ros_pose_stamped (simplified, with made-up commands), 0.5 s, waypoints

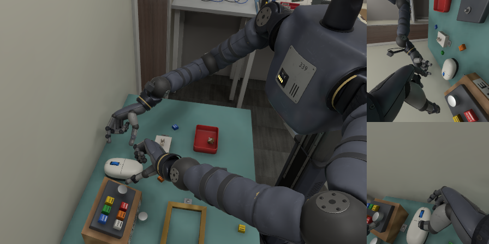R 598 -106 112, 26 72 -64, 94 -34 0, 37, tips 15 11 124, 15 83 125, 7 43 73, -10 40 65, -22 40 56. L 571 46 161, 75 -27 -60, 34 94 0, 59, tips 15 3 125, 15 -97 125, 6 -43 74, -10 -40 66, -22 -39 59. Camera 604 555 797, -23 -70 -68, -97 25 6
right_pose: {position: {x: 0.5985, y: -0.1063, z: 0.1118}, orientation: {x: -0.743, y: -0.519, z: -0.346, w: 0.242}}
right_gripper: {position: 0.0367}
right_thumb: {thumb_x: 0.0152, thumb_y: 0.0114, thumb_z: 0.1245}
right_index: {index_x: 0.0148, index_y: 0.0832, index_z: 0.1252}
right_middle: {middle_x: 0.0066, middle_y: 0.0430, middle_z: 0.0733}
right_ring: {ring_x: -0.0099, ring_y: 0.0402, ring_z: 0.0649}
right_little: {little_x: -0.0217, little_y: 0.0401, little_z: 0.0564}
left_pose: {position: {x: 0.5712, y: 0.0463, z: 0.1608}, orientation: {x: 0.155, y: 0.881, z: -0.078, w: 0.441}}
left_gripper: {position: 0.0585}
left_thumb: {thumb_x: 0.0148, thumb_y: 0.0032, thumb_z: 0.1248}
left_index: {index_x: 0.0150, index_y: -0.0972, index_z: 0.1254}
left_middle: {middle_x: 0.0063, middle_y: -0.0435, middle_z: 0.0738}
left_ring: {ring_x: -0.0099, ring_y: -0.0401, ring_z: 0.0660}
left_little: {little_x: -0.0216, little_y: -0.0388, little_z: 0.0593}

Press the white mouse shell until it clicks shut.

right_pose: {position: {x: 0.6017, y: -0.1298, z: 0.1201}, orientation: {x: -0.742, y: -0.520, z: -0.346, w: 0.243}}
right_gripper: {position: 0.0393}
right_thumb: {thumb_x: 0.0152, thumb_y: 0.0094, thumb_z: 0.1242}
right_index: {index_x: 0.0149, index_y: 0.0846, index_z: 0.1253}
right_middle: {middle_x: 0.0066, middle_y: 0.0435, middle_z: 0.0737}
right_ring: {ring_x: -0.0099, ring_y: 0.0402, ring_z: 0.0659}
right_little: {little_x: -0.0217, little_y: 0.0401, little_z: 0.0580}
left_pose: {position: {x: 0.5719, y: 0.0463, z: 0.1600}, orientation: {x: 0.155, y: 0.881, z: -0.078, w: 0.440}}
left_gripper: {position: 0.0586}
left_thumb: {thumb_x: 0.0149, thumb_y: 0.0038, thumb_z: 0.1247}
left_index: {index_x: 0.0151, index_y: -0.0970, index_z: 0.1255}
left_middle: {middle_x: 0.0063, middle_y: -0.0436, middle_z: 0.0735}
left_ring: {ring_x: -0.0099, ring_y: -0.0401, ring_z: 0.0658}
left_little: {little_x: -0.0212, little_y: -0.0393, little_z: 0.0590}
